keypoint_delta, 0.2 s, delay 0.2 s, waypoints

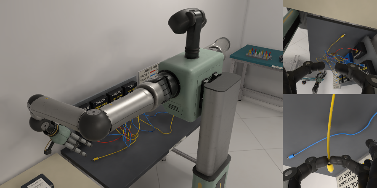R 240 945 1656, -6 96 29, -100 -8 3, 1, tips 0 -12 129, 23 78 145, 0 7 131, -23 80 144. L -329 747 928, 30 83 47, -84 0 54, 17, tips 0 18 128, 23 -100 131, 0 -16 131, -23 -100 131. Base. Camera 1077, -1 47 88, 100 2 0

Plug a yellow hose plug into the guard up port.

R445441444477502487487503476t500509494i500500500m500484490r500498501 L501500500495500503502500498t500500500i500497498m500499500r500497498 B500500500
